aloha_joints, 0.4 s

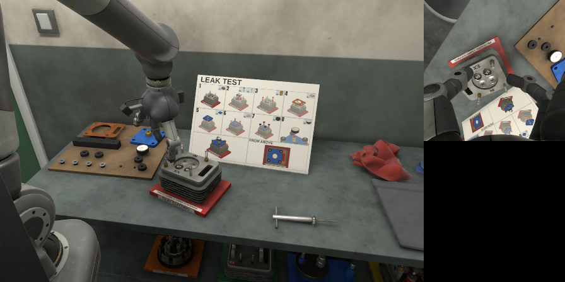R joints 31 5 -8 122 -10 59 -80, 403 -250 177, 7 2 -100, 93 37 8, 60, tips 0 -52 176, 30 125 157, 0 31 161, -30 121 161. Torso joints 710. Base. Camera -328 -270 622, 85 -14 -52, -16 -99 0
[0.541, 0.093, -0.136, 2.123, -0.180, 1.038, -1.395, 0.39, 0.000, -0.052, 0.176, 0.030, 0.125, 0.157, 0.000, 0.031, 0.161, -0.030, 0.121, 0.161, 0.710, 0.000, 0.000, 0.000]

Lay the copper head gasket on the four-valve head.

[0.541, 0.093, -0.136, 2.123, -0.180, 1.038, -1.395, 0.21, 0.000, -0.032, 0.158, 0.030, 0.124, 0.158, 0.000, 0.021, 0.160, -0.030, 0.124, 0.157, 0.710, 0.000, 0.000, 0.000]
